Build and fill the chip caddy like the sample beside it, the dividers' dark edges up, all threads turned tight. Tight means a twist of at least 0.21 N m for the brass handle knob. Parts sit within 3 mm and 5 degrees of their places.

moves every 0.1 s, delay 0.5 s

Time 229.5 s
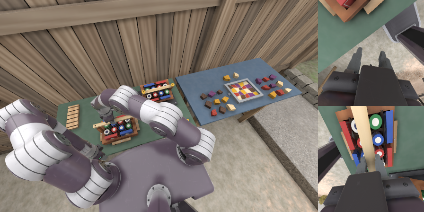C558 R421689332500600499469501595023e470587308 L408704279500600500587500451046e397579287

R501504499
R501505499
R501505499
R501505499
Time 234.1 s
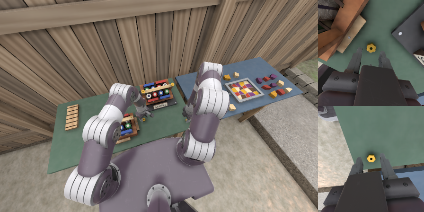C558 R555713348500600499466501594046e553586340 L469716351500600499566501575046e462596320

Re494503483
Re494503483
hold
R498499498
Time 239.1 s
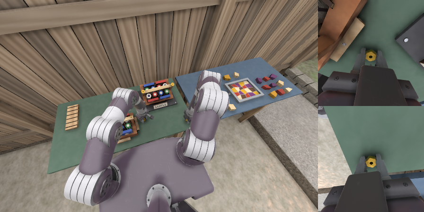C558 R557724349500600500465500594027e555596341 L468723352500600500566500575029e461603321

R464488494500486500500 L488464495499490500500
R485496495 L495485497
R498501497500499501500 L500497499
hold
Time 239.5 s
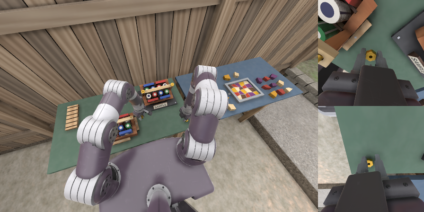C558 R546714348500600500450500587021e544587339 L464706350500600500557500582029e458586318

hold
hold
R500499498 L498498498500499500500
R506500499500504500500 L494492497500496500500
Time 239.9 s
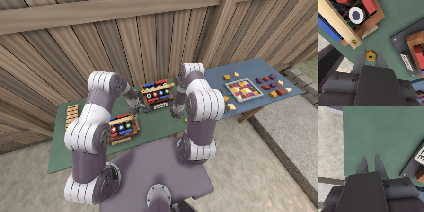C558 R532709347501600500434501575022e532582336 L461691349500600500546500589029e456573314

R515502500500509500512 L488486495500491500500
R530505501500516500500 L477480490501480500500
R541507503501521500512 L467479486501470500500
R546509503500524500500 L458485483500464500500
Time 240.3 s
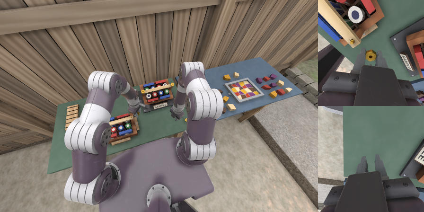C558 R531709347500600500434500575022e532582337 L460691349500600499546501589029e455573313

R544511504500523499500 L454493481499461501500
R532512504500517499500 L452497482499460501500
R517511503501509499500 L453498482500460501500
R506507501501504500500 L453498481500460501500
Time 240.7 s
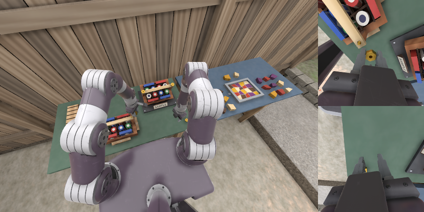C558 R538710347500600500443500582034e538583338 L455686347500600500533500595029e452569311

R502502500 L452498480500459501500
L453498481499460501500
L454498482499460501500
L453498482500460501500
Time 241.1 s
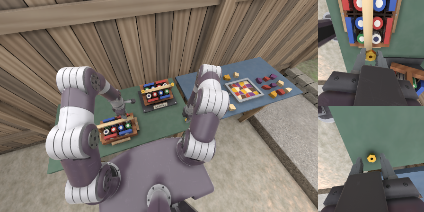C558 R554716348500600500471500596046e552588340 L437682340501600500479500598029e439563307

L453498482500460501500
L455499482500461501500
L459500484499465501500
L470505488500475500500
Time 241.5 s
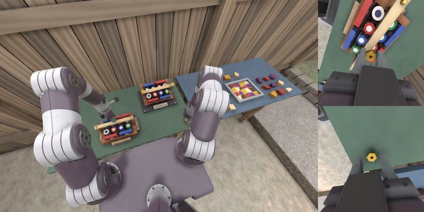C558 R557718349500600500474500597046e555590341 L418681333500600500429500570029e427562303

L482510493500485500500
L492508496500493501500
hold
hold
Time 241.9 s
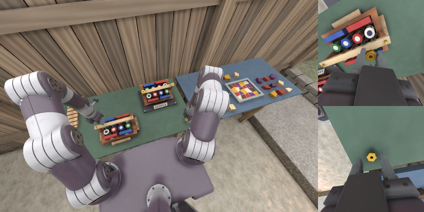C558 R557718349500600500474499597046e555590341 L400681326500600500402500521029e415562298

L501499499500500500500
L500499499
hold
R500501500
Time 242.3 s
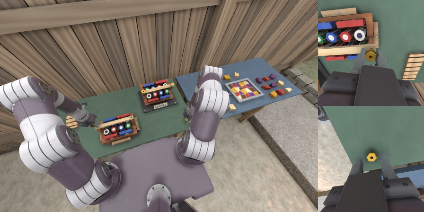C558 R557718349500600500474500597046e555590341 L391684323501600500400501495029e409565297

R500505500
R501510500
R501514499
R500513499
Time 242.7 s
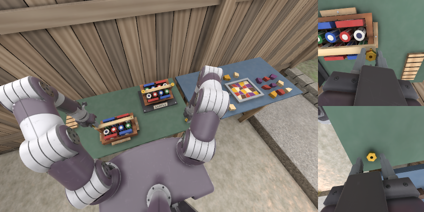C558 R557718349500600500474499597046e555590341 L391684323500600500400500495029e409565297

R500509499
R500504500
hold
hold
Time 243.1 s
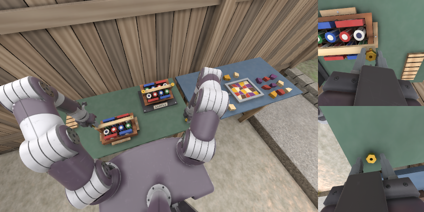C558 R557721349500600500474500597046e555593341 L391684323500600500400500495029e409565297

hold
R500499499500500500476
R500500499
hold
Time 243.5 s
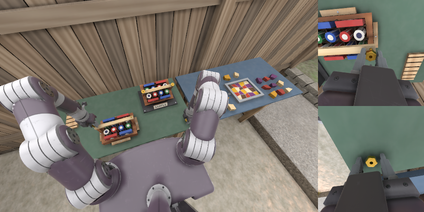C558 R557724349500600500474500597046e555597341 L391684323500600500400500495029e409565296

hold
R500500499500500500491
hold
hold
R499492499
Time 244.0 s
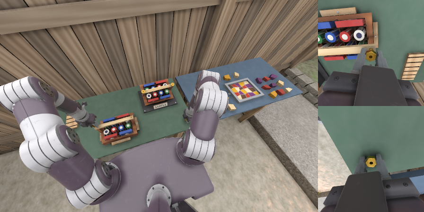C558 R557724349500600500474500597028e555597341 L391684323500600500400500495029e409565297

R495484498500498500500
R482478497500492500500
R467476496500486500500
R456477495500481500500
R449479493500479500500
R447481493500478500500
R447481493500477500500
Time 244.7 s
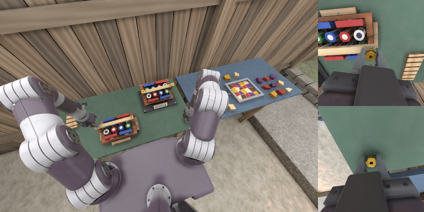C558 R556721349500600500473500596028e554594341 L391684323500600500400500495029e409565296

R448481492499477500504
R447481493500477501500
R447482493500477501500
R447482492499477501500
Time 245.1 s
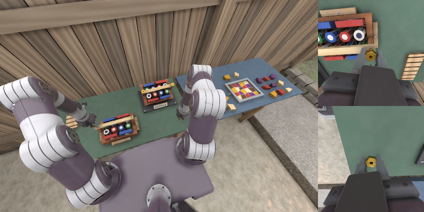C558 R540712348500600500450500587027e539585338 L391684323500600500400500495029e409565297

R448482492499478501500
R449482492500478501500
R448481493500477501500
R448480494500477501500
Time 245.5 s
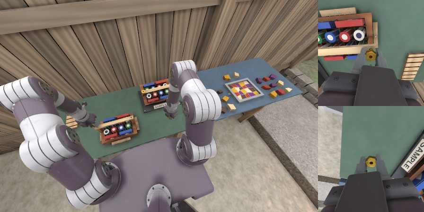C558 R518704347501600500425501566027e521577334 L391684323500600500400500495029e409565297

R447480494499477500500
R447480495499478500500
R448480496500477501500
R448481496500477501500
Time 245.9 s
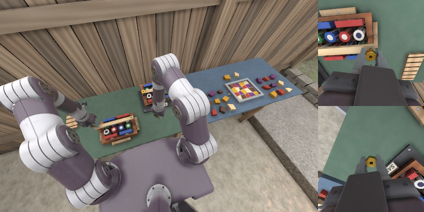C558 R497696344501600500408501539027e504570331 L391684323500600500400500495029e410565296

R449485495500478501500
R453490495499480501500
R467500497500485501500
R482507498500492501500
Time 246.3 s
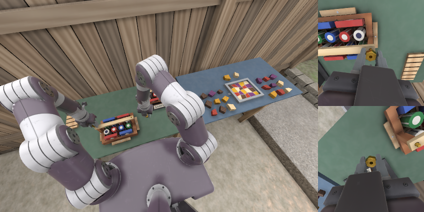C558 R475689342501600500400501508027e493566322 L391684323500600500400500495029e410565297

R493507499500496501500
hold
hold
hold
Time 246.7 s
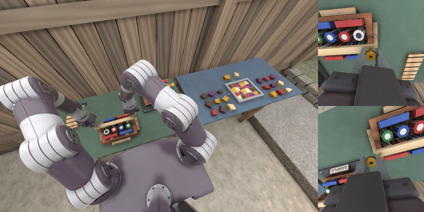C558 R455683341501600500403501476027e485567316 L391684323500600500400500495029e410565297

hold
hold
R502499500
R503499500
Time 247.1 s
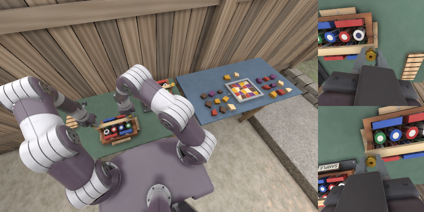C558 R450685340500600500405500468027e482571316 L391684323500600500400500495029e410565296

hold
hold
hold
R502502499 L501501499
R502504499499500499500 L500504500
